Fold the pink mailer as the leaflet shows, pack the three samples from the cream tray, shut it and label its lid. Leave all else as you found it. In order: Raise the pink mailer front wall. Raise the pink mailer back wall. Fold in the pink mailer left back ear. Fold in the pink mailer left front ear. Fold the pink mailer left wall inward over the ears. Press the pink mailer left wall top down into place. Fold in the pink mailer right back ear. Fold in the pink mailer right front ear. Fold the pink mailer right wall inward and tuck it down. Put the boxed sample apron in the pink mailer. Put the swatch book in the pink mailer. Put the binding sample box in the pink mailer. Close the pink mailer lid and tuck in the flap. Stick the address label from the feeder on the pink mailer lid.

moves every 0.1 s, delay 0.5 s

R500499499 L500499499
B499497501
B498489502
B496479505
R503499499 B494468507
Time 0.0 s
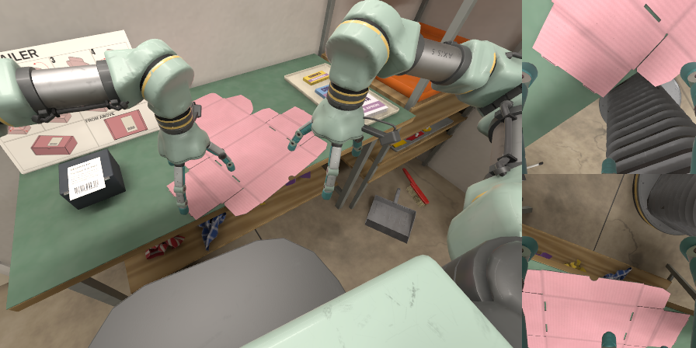C551 R534592334500600500408500460142t500418647i571541647m429541647e602550331 L464603332500600500592500540142t500582647i571459647m429459647e405537292 E477550

B491459509
L503498499 B490451511
B489445512
B488441513
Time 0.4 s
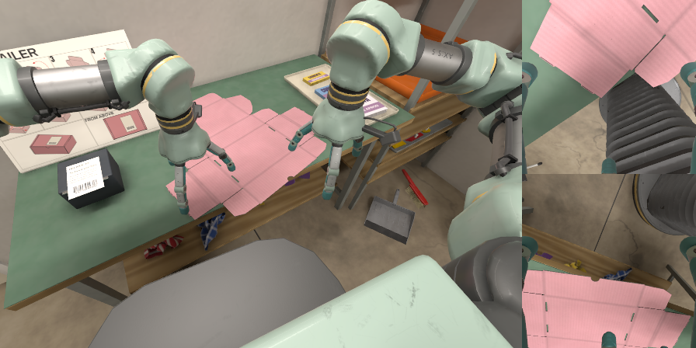C551 R535592335500600500408500460142t500418647i571541647m429541647e603550331 L464603332500600500592500540142t500582647i571459647m429459647e406537293 E477550

B488439514
B488438514
B488439514
B488442513
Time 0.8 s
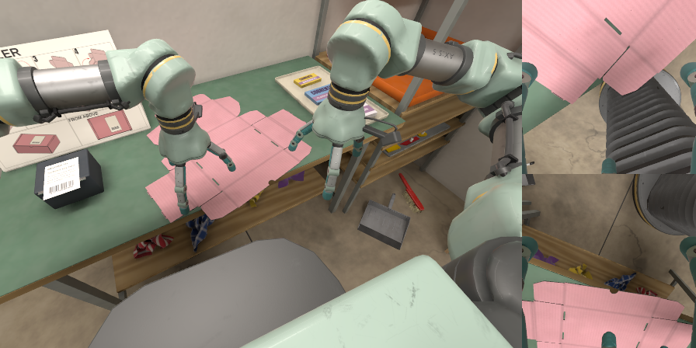C551 R535592334500600500408500460142t500418647i571541647m429541647e600550330 L464603332500600500592500540142t500582647i571459647m429459647e404537293 E477550

B489447512
B491454510
B493463508
B494473506
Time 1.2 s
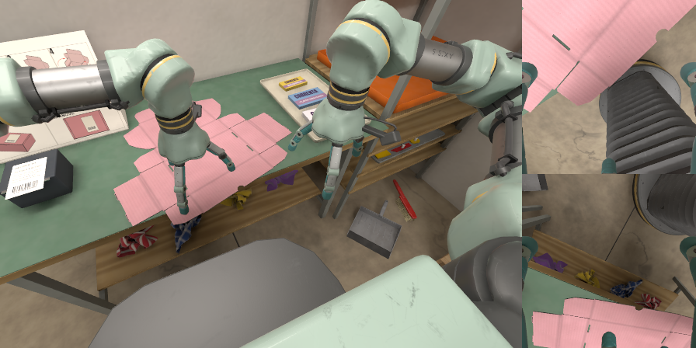C551 R534592334500600500408500460142t500418647i571541647m429541647e599550329 L464603332500600500592500540142t500582647i571459647m429459647e403537292 E477550

B496483504
hold
hold
hold
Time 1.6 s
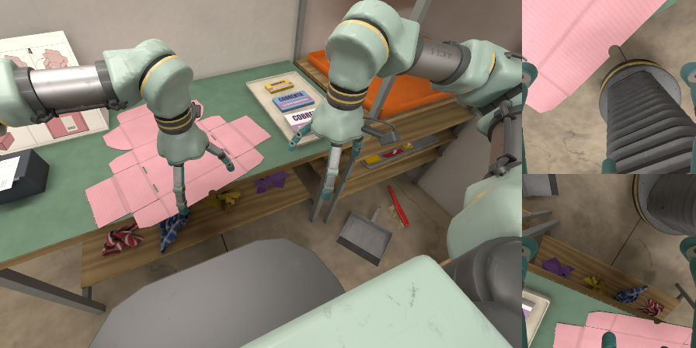C551 R534593334500600500408499460142t500418647i571541647m429541647e599550330 L463603332500600500592500540142t500582647i571459647m429459647e402537292 E477550

hold
hold
hold
hold
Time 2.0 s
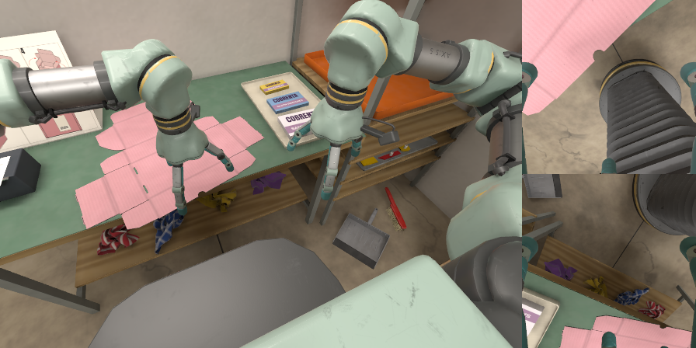C551 R533592334500600500408500460142t500418647i571541647m429541647e600550331 L463603331500600500592500540142t500582647i571459647m429459647e404537292 E477550

hold
hold
E509501
E532502
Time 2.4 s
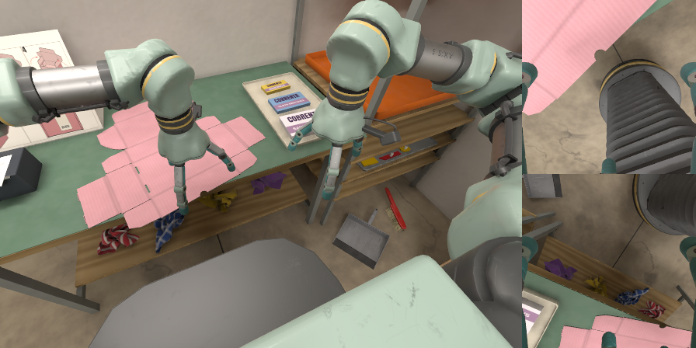C551 R534592334500600500408500460142t500418647i571541647m429541647e602550331 L464603332500600500592500540142t500582647i571459647m429459647e406537292 E477550

E560504
E580505
E580505
E558504
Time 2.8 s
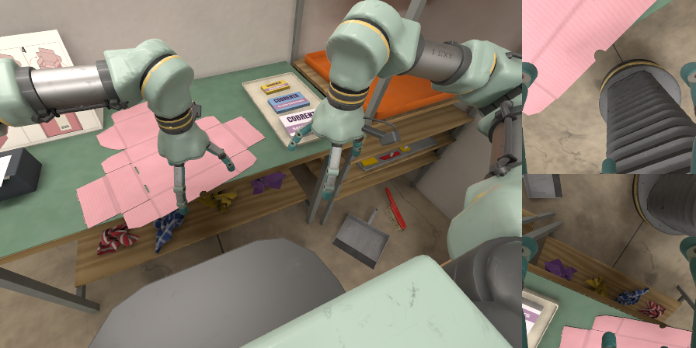C551 R534592334500600500408500460142t500418647i571541647m429541647e602550331 L464603332500600500592500540142t500582647i571459647m429459647e406537292 E477550

hold
hold
hold
hold
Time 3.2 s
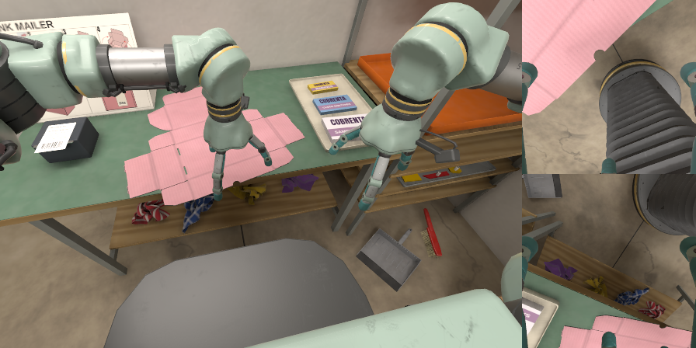C552 R558592323500600500401500484142t500418647i571541647m429541647e623550303 L489603338500600500599500516142t500582647i571459647m429459647e423537314 E491551

hold
hold
R491502521505490498500t500502500i498499500m502499500 L487499510502491495500t500497500i498501500m502501500
R482505544511481497500t500504501i495497502m505497502 L475500522503483490500t500495502i494504503m506504503
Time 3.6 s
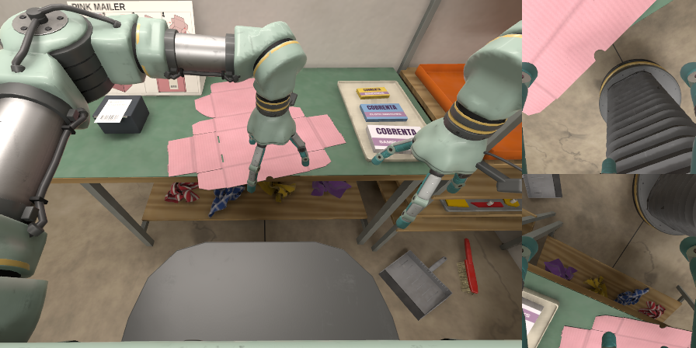C552 R572592313500600500400500499142t500418647i571541647m429541647e633550284 L506602339500600500600500501142t500582647i571459647m429459647e437537325 E500552

R475507562515473495500t500513504i483490505m517490505 L464501532504476486500t500497500i497502500m503502500
R472507568516471495500t500504500i497498500m503498500 L460502535505474484500t500495501i493504502m507504502
R473508568517470495500i500500498m500500498 L460502535506473484500t500487503i483510504m517510504
R474508568517470495500t500498498i504502497m496502497 L461502534506473484500t500497499i498501499m502501499
R475509568517469495500t500501499i500500498m500500498 L461501534505473484500t500500498
R474509569517469495500t500504499i498499499m502499499 L461501534505473484500t500503497i505497496m495497496
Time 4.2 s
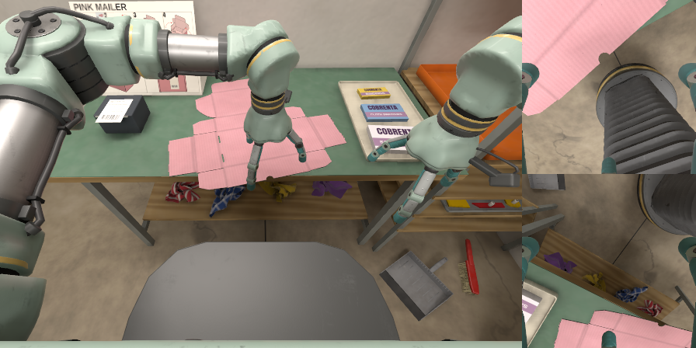C552 R569593319501600504400501491142t500420647i569540647m431540647e630550288 L503602342504600502600496508142t500579647i569460647m431460647e431538325 E500552

R474508570518469495500t500505499i497498499m503498499 L460502535505473484500t500499499i501499498m499499498
R474508570518470495500t500505500i496498500m504498500 L461502535505472484500t500495500i498501499m502501499
R475509569518470495500i496498500m504498500 L461502535506472484500t500494500i496502500m504502500
R475509569518470495500t500502500i495497500m505498500 L462502534506473485500t500494500i496502500m504502500
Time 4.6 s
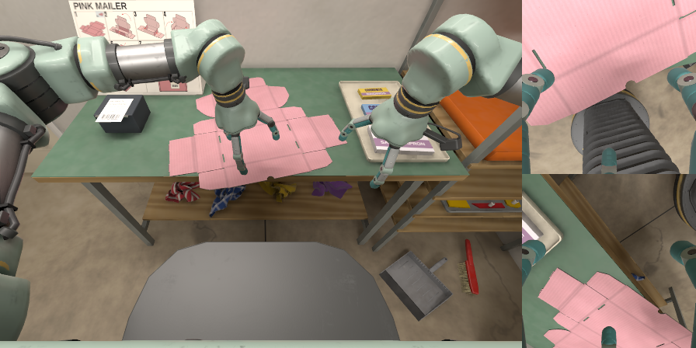C553 R561596342501597523409511459132t500425647i564537648m436537648e622550298 L491603353520597511590477537118t500570649i557467650m443467650e414546320 E500552

R475509569517469495500t500502500m504498500 L462502534506473485500t500497500i496502500m504502500
R475509570517469495500t500506500i496498500m504497500 L462502534505473485500t500498500i496502500m504502500
R475509570517470495500t500503500i496498500m504497500 L463503534505473484500i496502500m504502500
R476510570518470495500t500506500i495497500m504497500 L463504534505473484500t500494500i496503500m504503500
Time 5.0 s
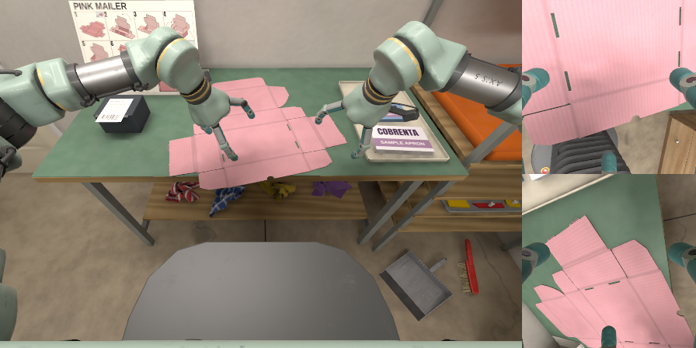C553 R553599366496592540429525434123t500430647i560535647m440535647e614554305 L479604366532592524569460560126t500571647i561465647m439465647e400554314 E500552

R477511568517471496500t500502500m504498500 L464506534506474485500t500497500i496503500m504503500
R479515564516473496500t500503500 L467510533505476486500t500497500i496503500m504503500
R484524553512481498500t500502500 L474520530504482490500t500498500
R489531539508489499500t500503500 L482527525503489494500t500497500i498501500m502501500
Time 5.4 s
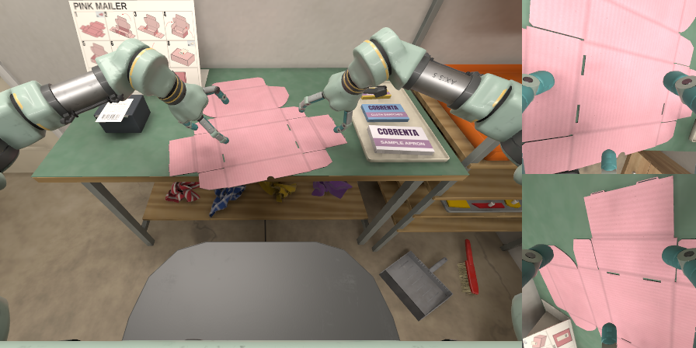C553 R544602389484583553457542420114t500434647i556532647m444532647e606559312 L466605378537583541539446574115t500566647i557467647m443467647e391562307 E500552

R494526522505495500500t500503500i494496500m506496500 L491523515t500497500
R498515509i499500500m501500500 L497513507501498499500t500496500i492504500m508504500
Rt500504500i495497500m505497500 Lt500499500i499500500m501500500
Rt500501500i502502500m497502500 Li501499500m499499500
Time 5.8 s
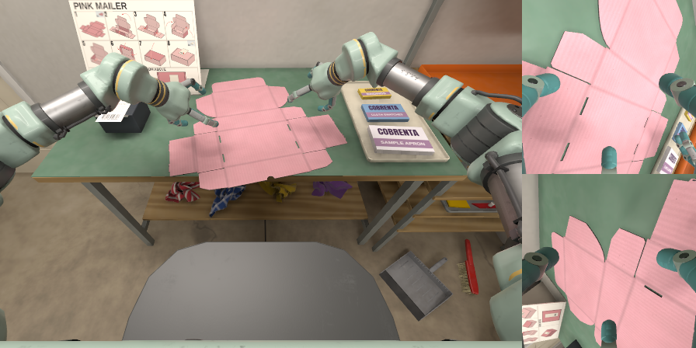C553 R535606412469575559487558420104t500438647i551530646m449530647e592565318 L454607390536574557506438578105t500562647i552470647m448470647e387569302 E500552

Rt500499500
Rt500498500i503502500m497502500
hold
hold
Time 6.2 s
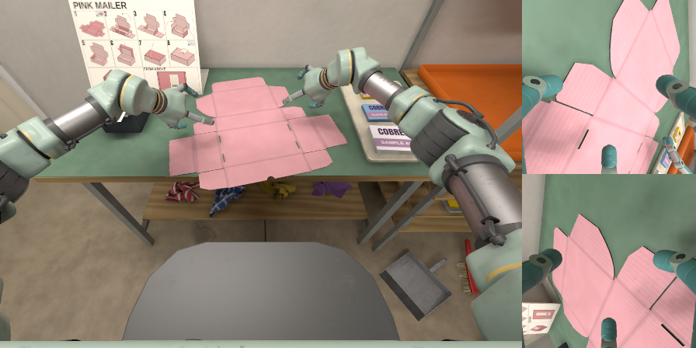C553 R532614423464571561496564423097t500441647i548528646m452528647e581570321 L449615396535571562495436577099t500558647i549472647m451472647e389575301 E500552

R501497497 L501496498
hold
R501497497
hold
hold
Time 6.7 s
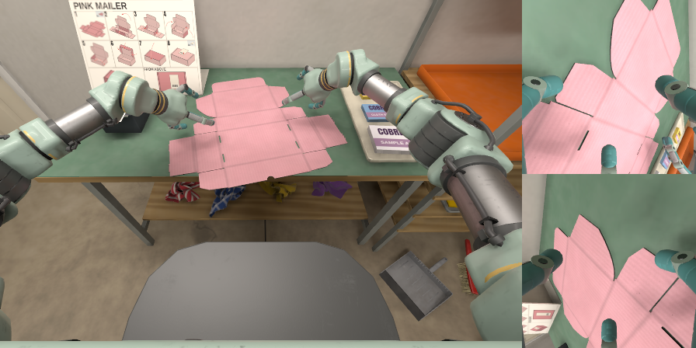C553 R532615423464570561496564424100t500442647i550529647m450529647e581571321 L450615397535571562495436576100t500558647i550471647m450471647e389576302 E500552

hold
Le505508501
Le508516501
Le510522500
Le512525499
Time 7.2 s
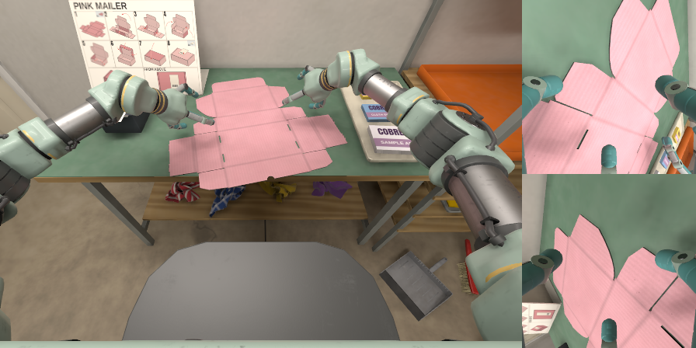C553 R532614423464570561496564424100t500442647i550529647m450529647e581571321 L450614397535571562495436576100t500558647i550471647m450471647e389575302 E500552

Le513525499
Le515525500
hold
hold
hold
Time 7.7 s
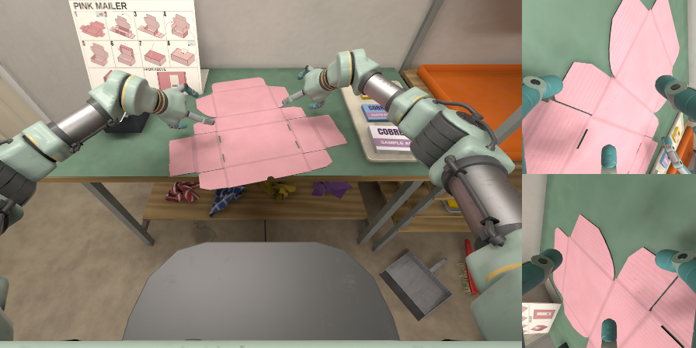C553 R532614423464570561496564424100t500442647i550529647m450529647e581571321 L450614397535571562495436577100t500558647i550471647m450471647e390579301 E500552

hold
R500500498 L501500498
R501509496 L501509497
R501518495 L502518495
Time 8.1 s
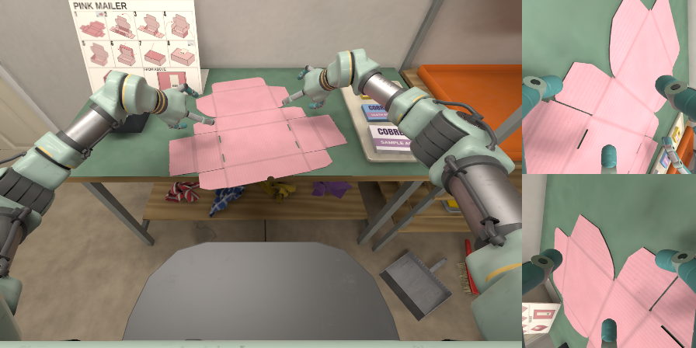C553 R532614423464570561496564424100t500442647i550529647m450529647e581571321 L450614396535571562495436577100t500558647i550471647m450471647e394587301 E500552

R502520494 L502520494
R502516492 L502516493
R504509485 L502509492
R506504477 L503504490
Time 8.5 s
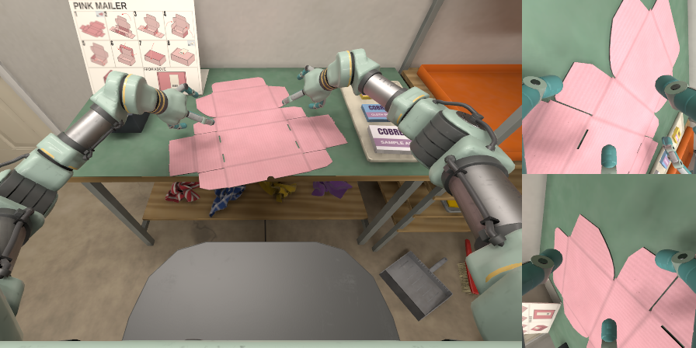C553 R532614423464570561496564424100t500442647i550529647m450529647e581571321 L450614396535571562495436576100t500558647i550471647m450471647e394587301 E500552

R508502471 L504502488
R509501469i502504500 L505501487i501496500
R509501468499500500500i503505500 L505501487i501494500e500506496
R509501468i504506500 L505501487e501507496
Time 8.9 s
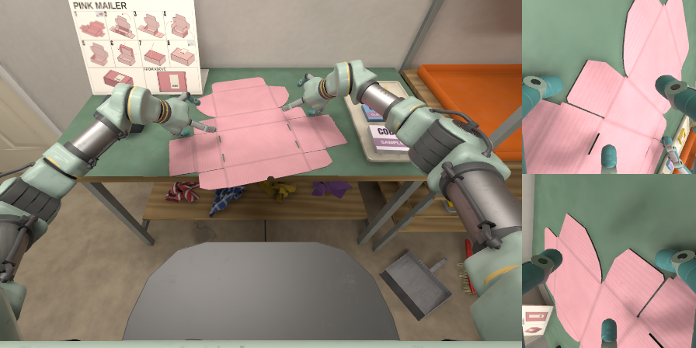C553 R532620421464570561496564424099t500442647i550528646m450529647e582574320 L450620395535570562495436576099t500558647i550472647m450471647e394591299 E500552

R509501468i504507500 L505501487i502493500
R509501468i504508500 L506501488i502492500
R509501467i505508500e524501485 L506501488i502491500
R508502467e523500485 L506501488
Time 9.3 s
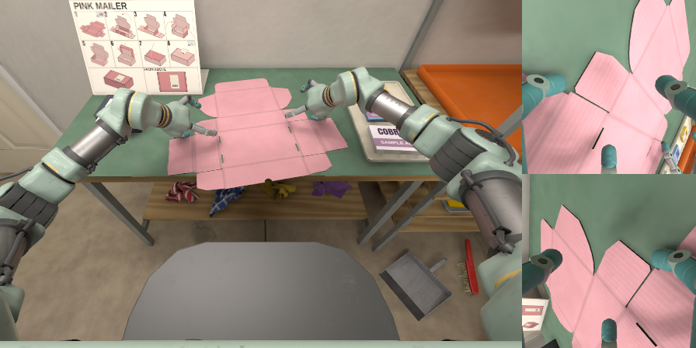C552 R535621413464570562496565424098t500442647i548525647m450529647e591576316 L451621392534570562495435576098t500558647i549475647m450471647e393592297 E500552

R508502467i505509499 L506501488i502490500
R508502468i505509499 L507501487i503490500
R508502468 L507502488
R508502469i506510499 L507502488i503490499
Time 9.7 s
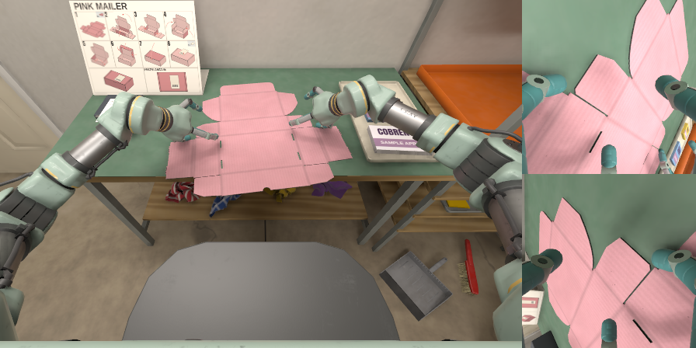C552 R537621403464570561497565424098t500442647i549526647m450529647e600577312 L453621388534570562495435576098t500558647i549475647m450471647e392593296 E500552

R507503472 L506502489i503490499
R506503476i506510499 L505502490i503489499
R505503479 L504502492
R504502482i506511499 L504502493
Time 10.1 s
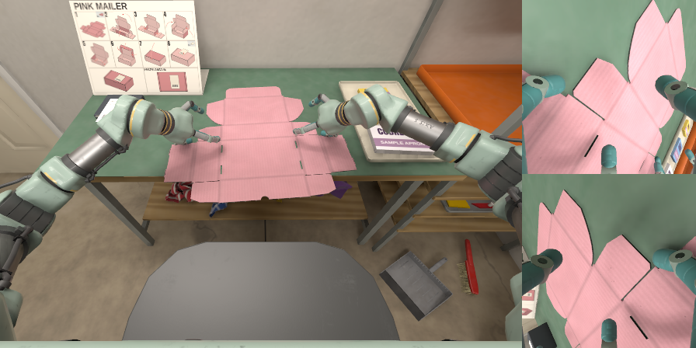C552 R540621394464570562497565424099t500442647i549527647m450529647e608577306 L455621385534570562495435576099t500558647i549473647m450471647e391594295 E500552

R503497489 L503497496i503489499
R502490496 L502490500
R501480500i507511498 L501480501
R501473500 L501473501
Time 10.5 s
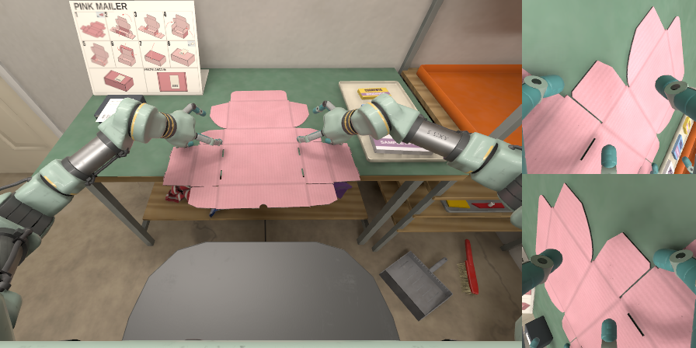C552 R542621386464570562497565424099t500442647i550527647m450529647e614577301 L456621382534570562495435576099t500558647i550472647m450471647e391595294 E500552

R500476499i499497500 L500476500i500504500
R500485498i496492501 L500484499i498508501
Ri495491501 Li498508501
R500497500
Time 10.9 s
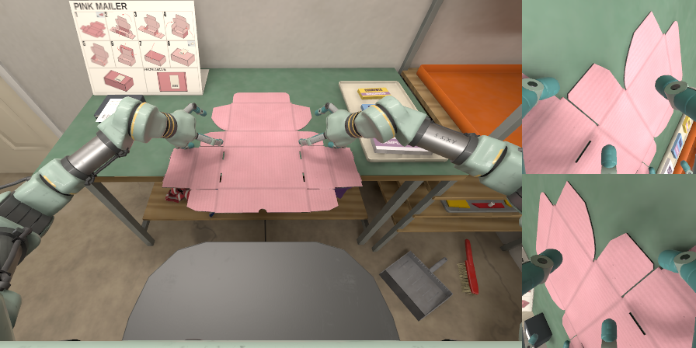C552 R543619382464571561497564424103t500442647i552534647m450529647e616576299 L457619382534571562495436576103t500558647i551465646m450471647e391594294 E500552

Li499503500
hold
hold
hold
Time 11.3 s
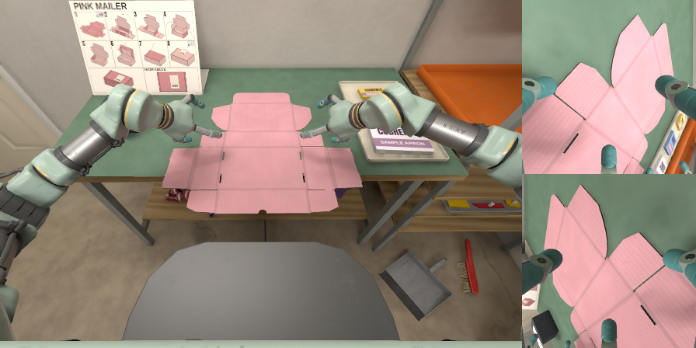C552 R543613382464571561496564423103t500442647i553533646m450529647e617573300 L457613382535571562495436576102t500558647i552467646m450471647e390591296 E500552

R499498500
hold
hold
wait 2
R491500496494505499500t500503500i497498500m503498500 L506499477498505496500t500498500i497502500m503502500
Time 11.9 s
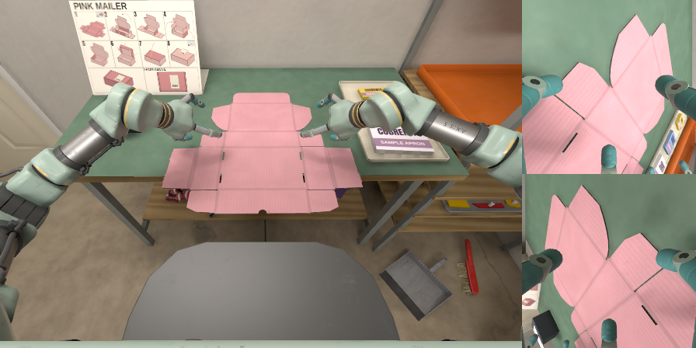C552 R543613383464571561496564423101t500442647i551529646m450529647e617573300 L457613382535571562495436576100t500558647i550471646m450471647e390590296 E500552

R483502493487510497500i495497500m504497500 L512498456495510491500t500492500i489506500m511506500
R475503490482514496500m504497500 L516498439493514487500t500496500i496502500m504502500
R473504489480515495500t500503500i495497500m504497500 L517498434492516486500t500497500i496502500m504502500
R473505489480515495500i495497500m504498500 L518499432492516486500
R474505490479515495500t500506500i495497500m505498500 L519498432492516486500t500499500i497502500m503502500
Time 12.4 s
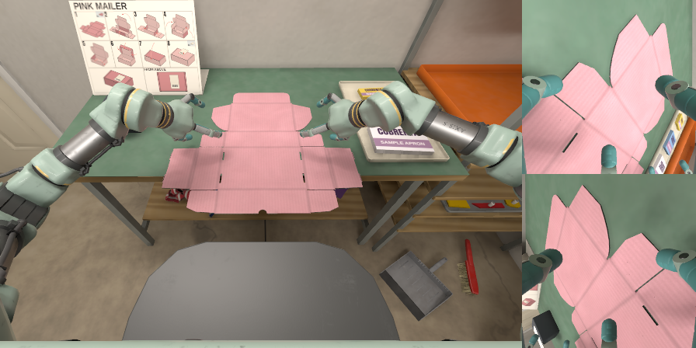C552 R543613383464571561496564423101t500442647i551529646m450529647e617573300 L457613382535571562495436576100t500558647i550471646m450471647e390590296 E500552

R475505490479515495500t500508500i495497500m505498500 L519499432492517485500t500497500
R474504490479515495500i495498500m504498500 L519499432492517485500t500496500i496502500m504503500
R474504490480515495500i495498500m504497500 L519499432492517485500t500495500m503502500
R474505490480515495500t500505500i496498500m504497500 L520499433492516486500t500495500i496502500m504502500
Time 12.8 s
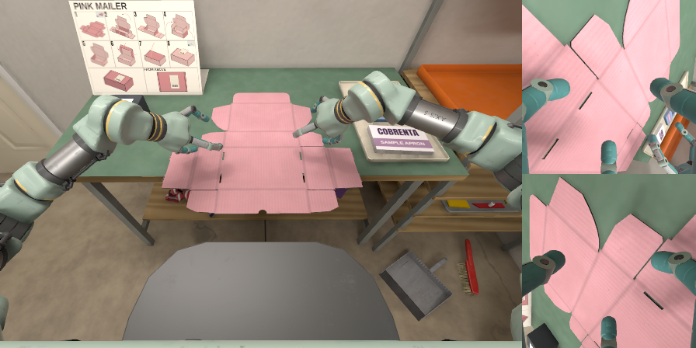C552 R536614380474581552488551415092t500445647i546527646m454526647e609569308 L462612365550569552498441581087t500553647i544475647m456474647e384593288 E500552

R474505490480515495500t500505500i496497500m504497500 L520504436492514486500t500495500
R475507490480515495500t500505500i496497500m504498500 L519511442493511486500t500498500
R478511492482513496500t500505500i496497500m504498500 L515524459496505487500t500493499i490506498m510506498
R482517493485511497500m504498500 L513534478498497489500t500498500i499500500m501501500
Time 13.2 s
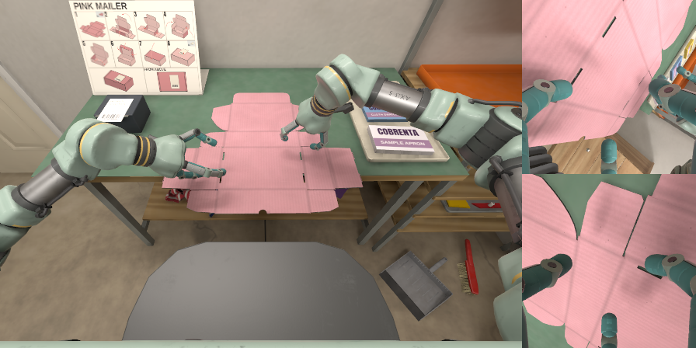C552 R528617377486593535475530408078t500452647i541523646m459524647e595565317 L469612343569563535504448586082t500551647i542476647m459476647e379596277 E500552

R489521495491507498500t500511498i487493497m514492497 L514532499500489493500t500494499i494503499m506504499
R495522497t500503499i496498499m504498499 L516524514501484496500t500501501i504498501m496498501
R500521498t500499500i501501501m499500500 L519511523501481498500
R501517499t500496501 L519502526500480499500
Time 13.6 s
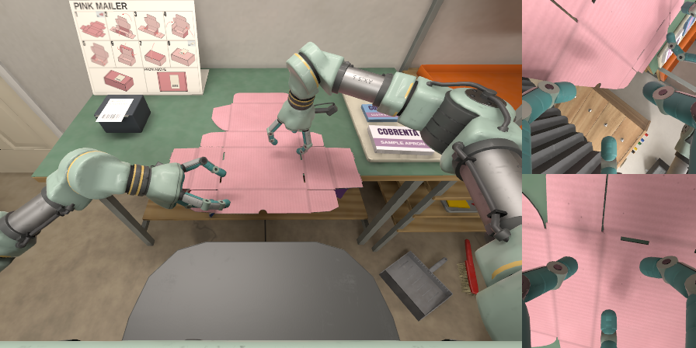C552 R520619373496599514460511409068t500458647i536521646m463521647e580561324 L476614321583553517511455589073t500545647i538478647m462478647e376600267 E500552

R501511499500500500500m496502501 L515489520500485501500t500501500
R501510499i504502501 L509481512499491502500m499499500
Rt500498501m496502502 L504475507499496504500
Rt500497501i505503502m495503502 L503474507498499504500
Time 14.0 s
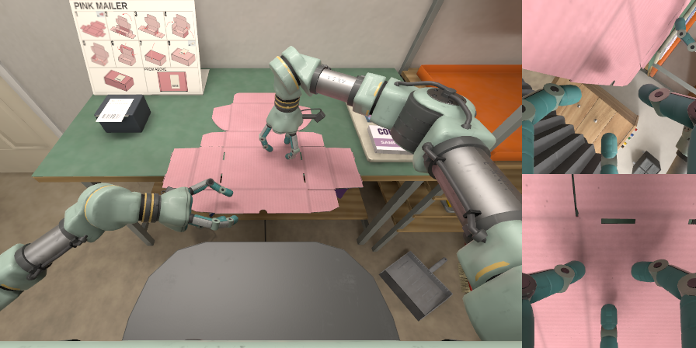C552 R515626371500600500451500413049t500466646i527516645m472516645e570563326 L481623318586545523499455589062t500541646i533480646m467481646e379609258 E500552

Ri505503502 L503473510498500505500
Rt500497501i506504503m494503502 L503474513498501505500i496504500
Rt500497501m493504502 L503476517499501505500i494505500
Ri507504503m492504502 L503478519499501505500i493507500
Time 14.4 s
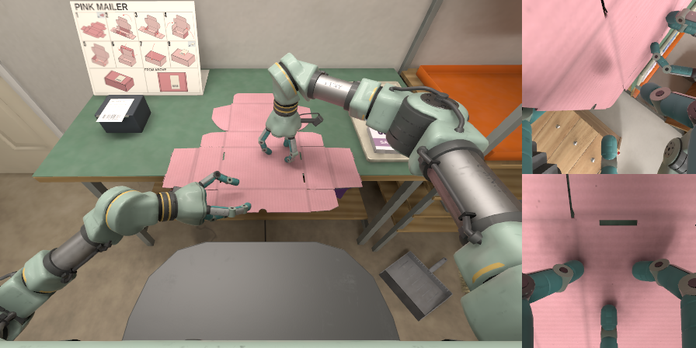C552 R515628372500600500451500413054t500464646i530517645m470517645e569565326 L485622326581545538483455588070t500543647i538478647m463479647e386616261 E500552

Rt500497501i508505504m492505503 L503482522499500505500i491509499
Rt500496501m491505503 L503485525499500504500i491511499
Ri509505504m491506503 L504489527499500504500i490512499
Ri510506503m491506503 L504492528499501504500i489513498
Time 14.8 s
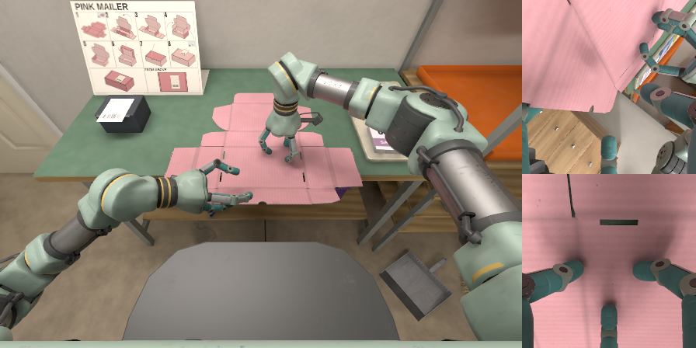C552 R515628372500600500451500413054t500463646i530517645m470517645e568565327 L486615329578550538484457589074t500543647i542474647m463478647e388613269 E500552

Ri511506503 L504496528498501505500i489513498
Rm491506502 L504501527498501506500i490513498
Ri512507502m490506502 L504505527497500508500i492512498
L504508525496500511500
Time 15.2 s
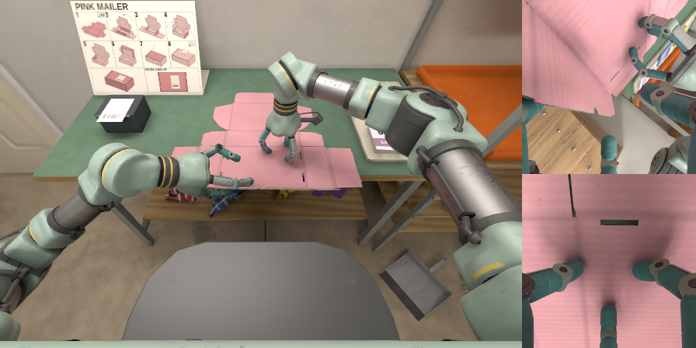C552 R515628372500600500451500413055t500463647i530517646m469517646e568565327 L486610335575555537486458590075t500543647i542472647m463478647e390608279 E500552

Ri513507503m490506502 L505511524495500513500i498509499
Rt500497500m491506502 L505513521495500514500i502508500
Ri512507503 L504511515i504506501
Rt500498500 L502506508498500506500i506504501
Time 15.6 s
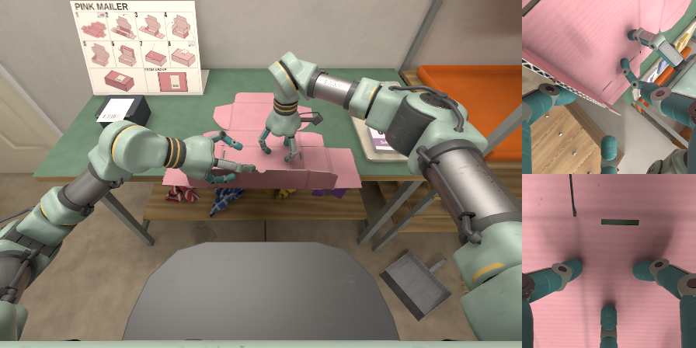C552 R515628373500600500451500413056t500462647i530518646m469518646e568565326 L487609344572560534489461591069t500543647i535477646m463478647e393604288 E500552

Rt500501500i512506502 Li508503502
Rt500503499i500499500m502500500 Li510502502
Rt500508498i492495498m510495498 Li512501502
Rt500511497i486492496m516492496 Li514500502
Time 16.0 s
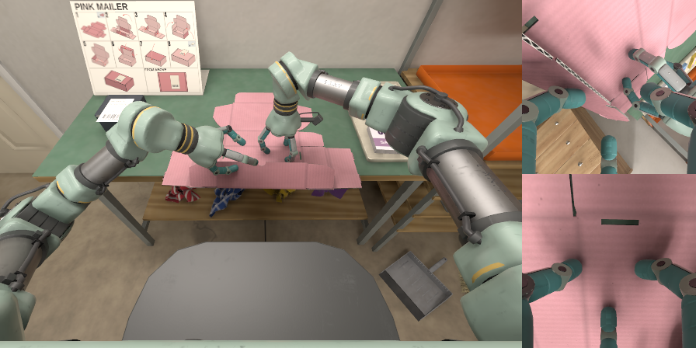C552 R515628372499600500451500413061t500461647i532519646m466519647e568565326 L488612351564570531493465594064t500543647i529483645m463478647e398599297 E500552

Rt500510498i484492496m517492496 L498498498503501497500i516500502
Ri489495498m512494498 L495492490506502490500i517499502
Rt500502501i500500501m502499501 L492487480508503485500i518499502
Rt500498502i506503502m496502502 L491485471508502484500i516498502
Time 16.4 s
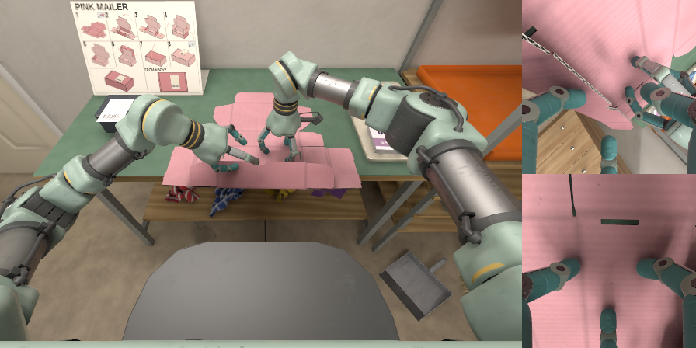C552 R515628373499600500451500413064t500460647i534520647m464520647e568565327 L488613353560574529495467594063t500543647i528483645m463478647e399597300 E500552

Rt500496502i508504502m493504502 L492488466506502487500i512497501
Rt500496502i508505503m492505503 L494493464504501490500i508498500
Rt500495502i508505503 L494492465503501494500t500503500i507498500m498499500
Rm493505503 L492486467i504499500
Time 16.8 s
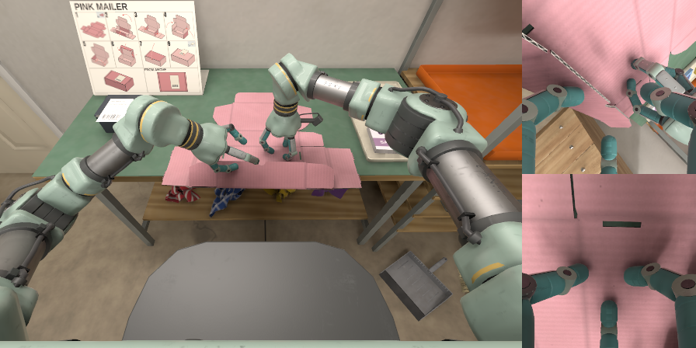C552 R515629373500600501451501413036t500470644i520512643m478513643e568565326 L488612352563571531494465593066t500543647i533482646m463478647e398598297 E500552

R501500497i507505503 L492476475500500501500t500505500i504498499m495497500
R502485497t500495502i507505503m492505503 L494467488498500505500i495497499m496498500
R505473499502496502500i507504502m493504502 L503469503495499514500t500505500i495496499m495497500
R511466502507490505500t500497501i505503501m495503501 L513481516491497524500i494497500e531451569
